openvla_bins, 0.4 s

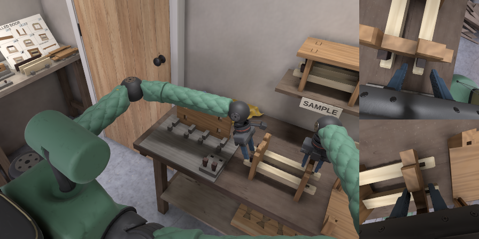R 526 189 1097, 0 77 64, 83 35 -43, 40. L 303 143 1188, 31 84 44, -55 54 -64, 50. Base. Camera 989, 0 -77 -64

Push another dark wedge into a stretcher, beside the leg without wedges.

108 102 94 134 107 113 92 91 61 137 142 114 144 115 128 128 128
